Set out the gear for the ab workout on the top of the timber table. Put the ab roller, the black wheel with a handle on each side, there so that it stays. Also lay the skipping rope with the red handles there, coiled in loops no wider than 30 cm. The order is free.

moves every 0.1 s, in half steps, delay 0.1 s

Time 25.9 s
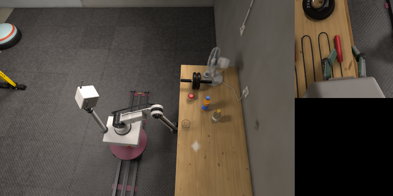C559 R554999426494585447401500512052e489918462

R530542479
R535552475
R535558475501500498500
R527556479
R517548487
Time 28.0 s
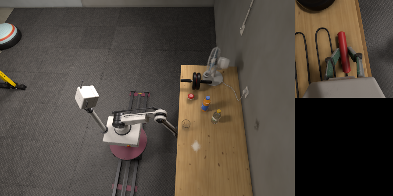C559 R562999420494585448401500512026e497936458

R494468498
R481450493499498497500
R463438488499494497500
R436428478498488496500
R414422472497484493500
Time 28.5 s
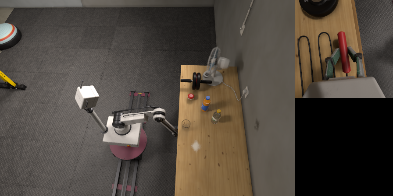C559 R556999418497585448400502509026e492925457

R404416465497482493500
R402412464498484492500
R405406464502486494500
R411402465504488493500
R419394463506490494500
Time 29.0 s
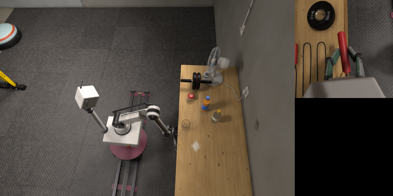C559 R536999411508585448400507497026e478902452

R431390463508494495500
R439384462509496496500
R445380463512498496500
R451376465514500497500
R457374463514502497500
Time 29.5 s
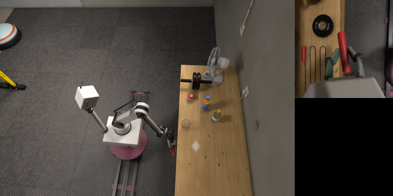C559 R523999403512589455401511494026e453879449

R462374462515502498500
R464372463514502500500
R469372464516502501500
R473370464516504501500
R476370463516504501500
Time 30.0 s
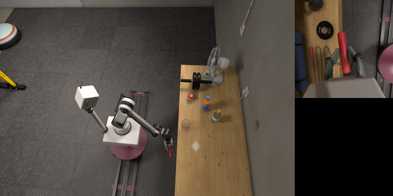C559 R516999396511594466401511498026e424865452

R477368464513504501500
R482368465513502501500
R486368465512502503500
R491368466512500503500
R497366467511500502500
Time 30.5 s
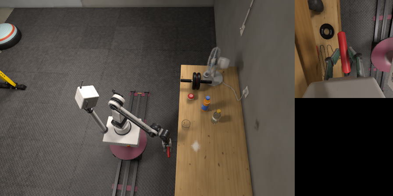C559 R512974388509597476400510501026e407860457

R506366468509496501500
R516366470506494502500
R535372470502486501500
R553380472497478501500
R578398474492468497500
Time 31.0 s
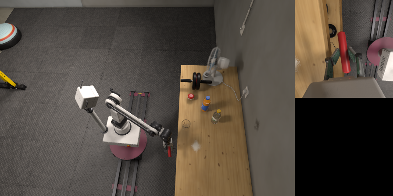C559 R516946382510598481401509494026e403860459

R597420478489462495500
R611444482485458493500
R617464484485456493500
R620478486484454492500
R626490487485454493500
